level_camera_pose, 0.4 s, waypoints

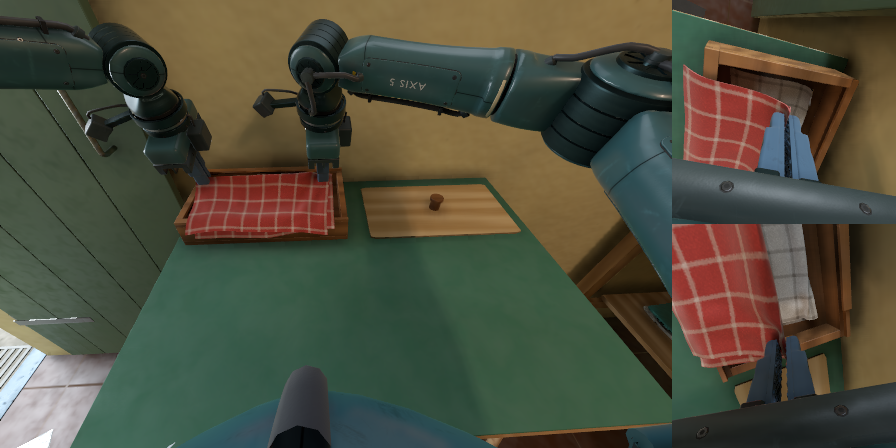R -25 270 440, -3 95 32, -7 -32 95, 7. L -245 271 427, -2 95 33, -8 -33 94, 3. Base. Head -5 42. Camera 380, 0 67 74, 100 0 0
R494568360497595532493468595007 L439568357498595533492467594003 B500500500 E500500

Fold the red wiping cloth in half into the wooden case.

R493577370497594534492466594007 L438577367498594534492465594005
